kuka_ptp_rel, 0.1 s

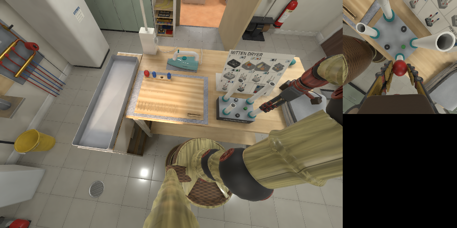R joints 46 -5 24 103 0 58 -88, 356 -331 222, -1 0 -100, 68 -73 -1, 42. Torso joints 216. Base. Camera 32 192 797, 38 2 -92, 6 -100 0

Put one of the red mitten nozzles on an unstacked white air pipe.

PTP_REL {A1 -0.01, A2 -0.03, A3 0.02, A4 0.06, A5 0.00, A6 -0.05, A7 0.01}
GRIP(32.0)
